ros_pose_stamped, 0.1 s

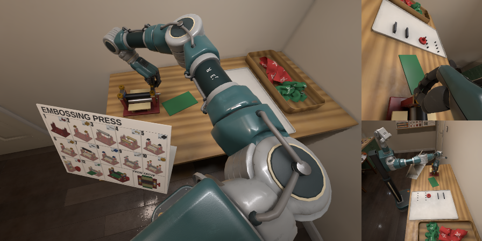R 600 -235 916, -1 -1 -100, -80 -59 1, 0, tips 27 50 117, 22 56 123, 5 60 124, -10 43 56, -22 42 51. Base. Head -36 58. Camera 112 -47 1379, 43 -31 -85, -59 -81 0
pose: {position: {x: 0.6004, y: -0.2353, z: 0.9164}, orientation: {x: 0.893, y: -0.450, z: -0.004, w: 0.006}}
gripper: {position: 0.0000}
thumb: {thumb_x: 0.0273, thumb_y: 0.0497, thumb_z: 0.1172}
index: {index_x: 0.0220, index_y: 0.0565, index_z: 0.1230}
middle: {middle_x: 0.0047, middle_y: 0.0600, middle_z: 0.1237}
ring: {ring_x: -0.0103, ring_y: 0.0426, ring_z: 0.0559}
little: {little_x: -0.0219, little_y: 0.0417, little_z: 0.0509}
base: {forward: 0.0000, left: 0.0000, turn_left: 0.000}
head: {pan: -0.635, tilt: 1.008}

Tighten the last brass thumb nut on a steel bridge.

pose: {position: {x: 0.6003, y: -0.2295, z: 0.9179}, orientation: {x: 0.891, y: -0.454, z: -0.003, w: 0.002}}
thumb: {thumb_x: 0.0193, thumb_y: 0.0587, thumb_z: 0.1132}
index: {index_x: 0.0214, index_y: 0.0474, index_z: 0.1197}
middle: {middle_x: 0.0049, middle_y: 0.0481, middle_z: 0.1179}
ring: {ring_x: -0.0101, ring_y: 0.0423, ring_z: 0.0561}
little: {little_x: -0.0212, little_y: 0.0408, little_z: 0.0515}
